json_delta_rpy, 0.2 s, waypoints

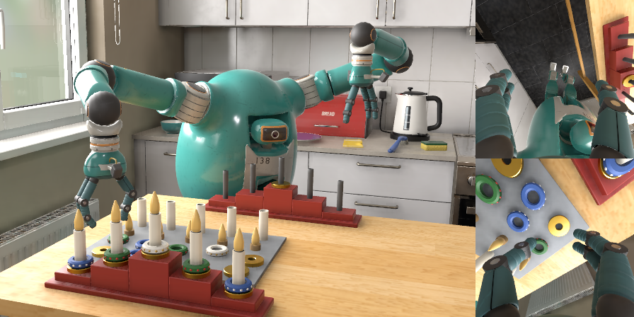R 360 -657 90, -1 0 -100, -6 -100 0, 57, tips 0 -38 146, 12 37 147, -12 37 147. L 350 155 251, 1 0 -100, 19 -98 0, 126, tips 0 75 145, 12 -74 147, -12 -74 147. Base. Camera 1485 -1167 467, -78 60 -20, 61 79 1

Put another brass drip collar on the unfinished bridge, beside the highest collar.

{"right": {"position": {"x": 0.9, "y": -9.1, "z": -30.0}, "rotation": {"roll": -0.3, "pitch": -0.2, "yaw": 0.0}, "grip": 0.46, "thumb": {"thumb_x": 0.0, "thumb_y": -1.0, "thumb_z": 0.1}, "index": {"index_x": 0.0, "index_y": 0.3, "index_z": 0.0}, "middle": {"middle_x": 0.0, "middle_y": 0.3, "middle_z": 0.0}}, "left": {"position": {"x": -0.1, "y": -0.2, "z": 0.1}}, "base": {"forward": 0.0, "left": 0.3, "turn_left": 0.0}}
